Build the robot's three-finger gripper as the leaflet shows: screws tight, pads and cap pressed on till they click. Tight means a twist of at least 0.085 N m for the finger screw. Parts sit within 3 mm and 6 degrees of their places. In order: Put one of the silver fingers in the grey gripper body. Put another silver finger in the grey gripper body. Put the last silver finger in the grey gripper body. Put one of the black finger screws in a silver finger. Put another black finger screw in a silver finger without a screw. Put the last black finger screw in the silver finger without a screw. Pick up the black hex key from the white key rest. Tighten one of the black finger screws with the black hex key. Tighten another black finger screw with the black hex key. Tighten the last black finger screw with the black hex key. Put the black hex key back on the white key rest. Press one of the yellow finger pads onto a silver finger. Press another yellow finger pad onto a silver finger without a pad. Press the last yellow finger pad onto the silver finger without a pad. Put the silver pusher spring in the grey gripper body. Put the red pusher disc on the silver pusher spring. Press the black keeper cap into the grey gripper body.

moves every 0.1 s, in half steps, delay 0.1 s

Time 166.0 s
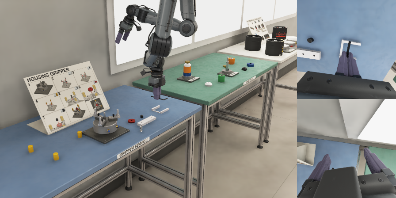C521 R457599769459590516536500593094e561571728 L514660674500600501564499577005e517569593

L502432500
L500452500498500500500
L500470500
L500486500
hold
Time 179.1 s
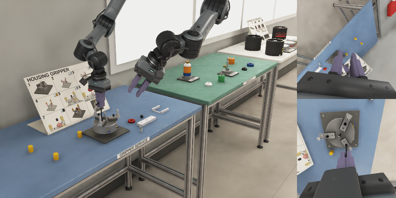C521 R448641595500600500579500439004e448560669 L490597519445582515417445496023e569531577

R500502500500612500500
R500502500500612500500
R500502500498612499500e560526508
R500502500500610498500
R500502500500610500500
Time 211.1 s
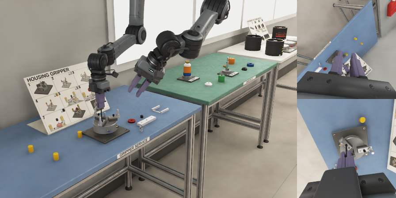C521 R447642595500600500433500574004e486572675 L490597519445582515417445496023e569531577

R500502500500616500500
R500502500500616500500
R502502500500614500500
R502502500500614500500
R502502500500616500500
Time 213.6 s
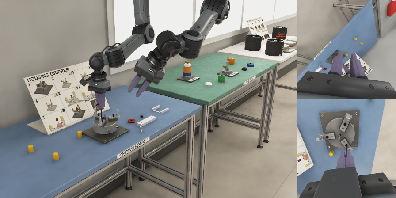C521 R448642595500600500585500447004e497569658 L490597519445582515417445496023e569531577

R498472500500492500500e467506525
R498482500500452500500e467508535
R499494504502410500500
R499498504501392498500
R497500505500388498500
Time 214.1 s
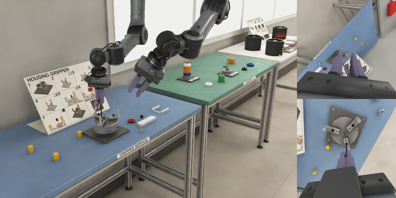C521 R447637596499600500598501479004e489571666 L490597519445582515417445496023e569532577

R496500507500388498500
R496500509500390500500
R494500510498390500500
R495500512500390500500
R497500511500390500500
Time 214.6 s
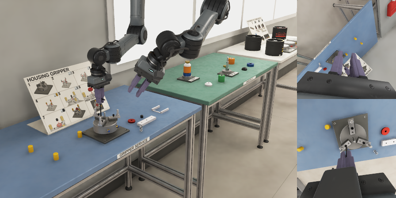C521 R446637598499600501557500582004e488572675 L490597519445582515417445496023e569532577

R495500512500390498500
R495500514500390498500
R493500514500390500500
R493500514500390500500
R493500514500390500500
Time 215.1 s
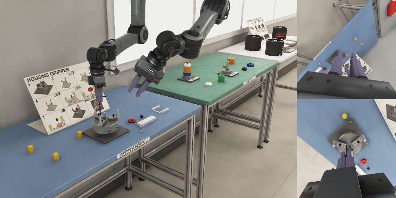C521 R445637602499600500455499590004e489572680 L490597519445582515417445496023e569532577

R495500514500390500500
R496500516500390500500
R496500516502390500500
R496500516502388500500
R493500514500390500500
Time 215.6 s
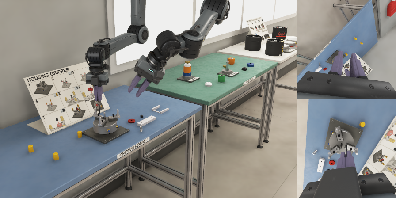C521 R443637606499600500400499505004e489572682 L490597519445582515417445496023e569532577

R495500514500390498500e485498489
R495500514500390498500e482498484
R495500514500390500500
R497500513502388500500 L500500500
R497500513502388500500e491500488
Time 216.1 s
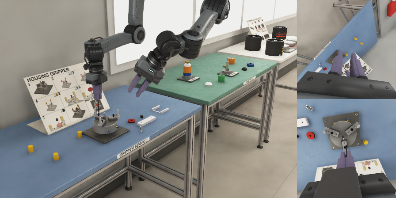C521 R442637610500600499448499415004e484572681 L490597519445582515417445496023e569531577

R496500509500390498500e503500495
R499502511500390498500e508500500
R498500509500390500500e509500502
R498500507500390500500e506502501
R497500505500388500500e504500501
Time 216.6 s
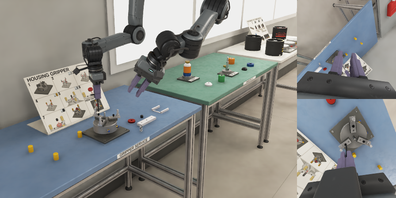C521 R441637613501600500548499413004e484572679 L490597519445582515417445496023e569531577

R497498503500396500500e502500500
R500500502500436500500
R500500500500478500500
hold
hold
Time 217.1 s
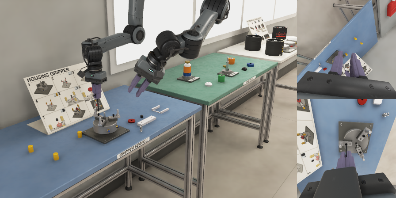C521 R441637613501600501590500456004e484572679 L490597519445582515417445496023e569531577

R500506500500464500500e489500505
R498512499500432500500
R496514501500450500500
R498512500
R502510500500498498500
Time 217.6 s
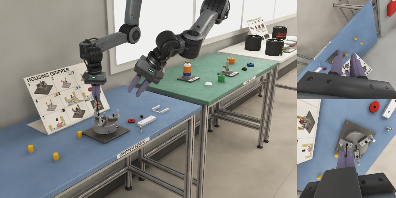C521 R440639613500600501599500487004e478571681 L490597519445582515417445496023e569531577

R502508500
hold
hold
hold
R500500498500530500500
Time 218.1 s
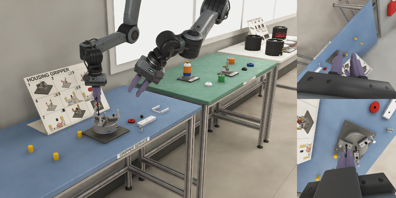C521 R441641613501600501599499488004e476571682 L490597519445582515417445496023e569531577

R500502498498562500500e532504506
R502502500498586500500
R502502501499602502500
R500502500500610502500
R500502500500612500500
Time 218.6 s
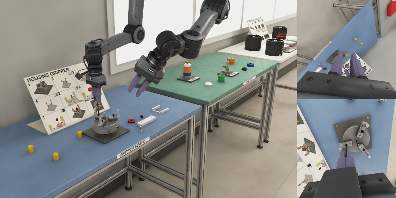C521 R441641613500600500567500426004e484572684 L490597519445582515417445496023e569531577

R500502502500612500500
R500502502500610502500
R502502501500610500500
R502502501500610500500
R502502501500612500500
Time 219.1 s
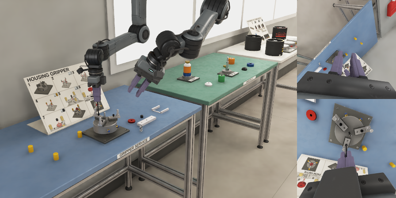C521 R441641613499600499468499405004e490572686 L490597519445582515417445496023e569531577

R500502500500610498500
R500502500500610498500
R502502500500610500500
R502502500500610500500
R502502500500610500500
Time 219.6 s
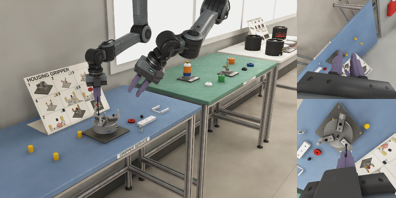C521 R441641613499600501402499482004e493572686 L490597519445582515417445496023e569531577

R502502500500610500500
R500502500498610500500
R500502500498610500500e509500471
R500502500500608500500
R501502498500608500500
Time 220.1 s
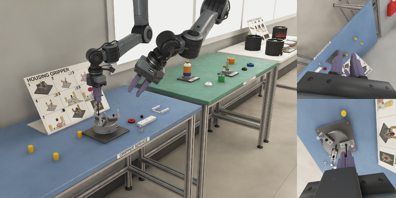C521 R441641614500600500428500570004e494572682 L490597519445582515417445496023e569531577

R500502500500610500500
R500502500500610500500
R500502500500610500500
R500502500500610500500
R500502500500610500500e511494469
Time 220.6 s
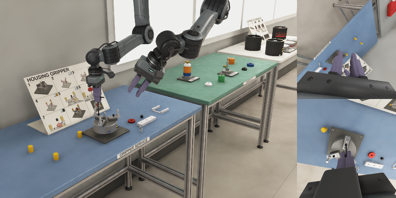C521 R441641613500600500535500594004e496571672 L490597519445582515417445496023e569531577

R500502500502610500500e503498489
R500502500500608500500e501500498
R500502500500610500500e503500497
R500502502500606500500e502500500
R500502502500592500500e500500502
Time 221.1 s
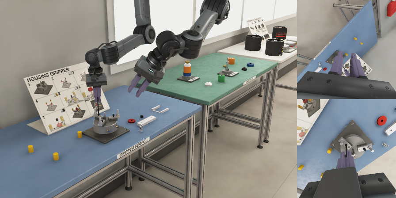C521 R441641613500600499597500526004e498571667 L490597519445582515417445496023e569532577

R500502502502574500500e495500503
R500494500502542500500e484502512
R500488500502510500500
R500488502500484500500e478506528
R498494500500462500500e487504530
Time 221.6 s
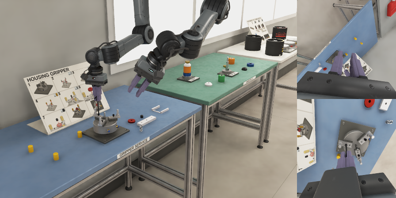C521 R441640613500600500596500474004e496571669 L490597519445582515417445496023e569531577

R500500500500430498500
R500500498500402498500
R500500500498390500500
R500498500498388500500
R502500500500388500500
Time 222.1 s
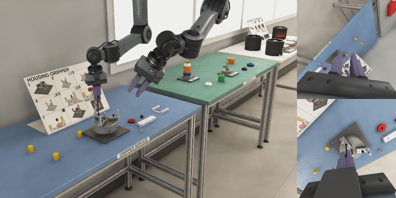C521 R441639613500600500585500552004e494572678 L490597519445582515417445496023e569531577

R500500500500388500500
R499500502500388498500
R498500500500390498500
R500500500500390498500
R500500500500388500500
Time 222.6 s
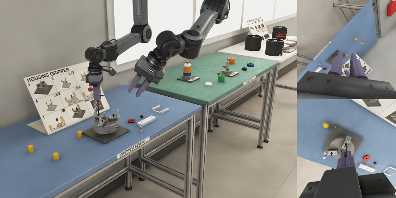C521 R441639613500600501495499600004e493572684 L490597519445582515417445496023e569531577

R500500500498388500500
R500500500500390498500
R500500500500390498500
R498498500500388500500
R500500500500388500500
